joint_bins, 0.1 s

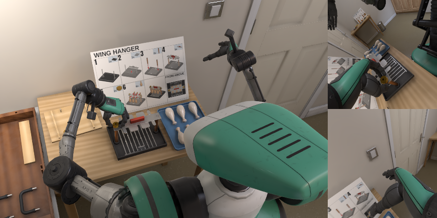R joints 36 28 -8 114 10 -87 89, 595 -271 340, 66 40 -64, 51 -86 0, 96, tips 15 -12 123, 21 106 124, 4 106 125, -13 107 122, -28 104 102. L joints 62 36 -56 70 97 -85 -74, 520 156 132, 0 1 -100, 17 99 1, 23, tips 15 -27 125, 24 -65 125, 7 -66 125, -10 -43 56, -22 -42 51. Torso joints 358. Base. Camera -262 342 1166, 59 -29 -76, -36 -93 8

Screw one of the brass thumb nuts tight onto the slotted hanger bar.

129 128 128 128 128 128 128 255 128 128 128 128 128 128 128 128 128 128 128 128 128 128 128 125 141 123 150 113 153 176 65 128 128 128 128 128 128 128 127 128 128 130 130 128 128 130 127 128 128 128
